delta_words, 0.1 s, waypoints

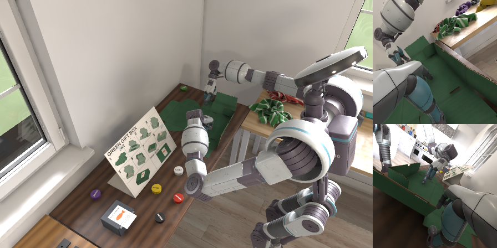R 171 1326 1605, -8 98 -17, -44 -19 -88, 35, tips 23 20 140, 23 96 141, 8 54 93. L 142 1345 1327, 1 100 2, -51 2 -86, 92, tips 21 21 148, 22 -128 153, 8 -55 93. Base. Camera 1361, 1 69 72, 100 -1 0

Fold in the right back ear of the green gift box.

R left 4 down 5 near 2 tipaway 0 close 15t501505498i500499500m500499499 L left 2 down 25 near 5 tipnear 5 tipleft 2 close 15t500499500i501516504m500501500 B500500500
